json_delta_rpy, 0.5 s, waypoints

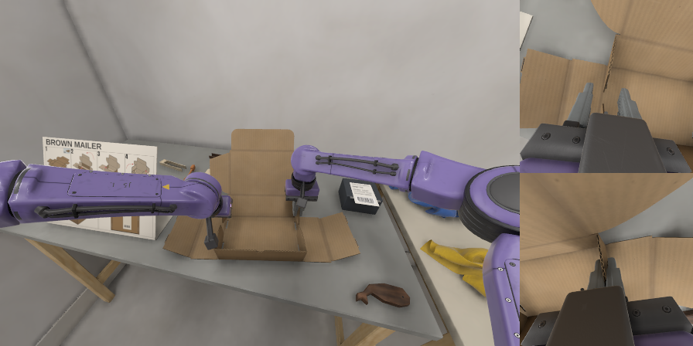R 563 -124 58, 3 0 -100, -2 -100 0, 6. L 516 124 100, 53 -1 -85, -1 -100 0, 40. Base. Head 0 36. Camera 136 0 529, 81 1 -59, 1 -100 0

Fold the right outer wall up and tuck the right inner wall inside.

{"right": {"position": {"x": -22.4, "y": 1.1, "z": -15.9}, "rotation": {"roll": -0.4, "pitch": -25.9, "yaw": 0.6}, "grip": 0.00}, "left": {"position": {"x": -4.5, "y": -1.0, "z": -67.3}, "rotation": {"roll": -0.1, "pitch": 7.0, "yaw": -0.1}}}
